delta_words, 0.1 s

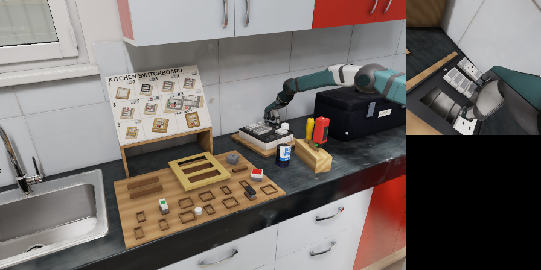R 326 551 1268, 5 99 -9, -50 10 86, 35, tips 15 12 124, 15 81 125, 7 43 74. Base. Camera 652, -2 42 91, 100 6 0

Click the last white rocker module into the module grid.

R right 1 down 19 near 1 tipnear 1 open 1t500500500i500501500m500500500 B500500500
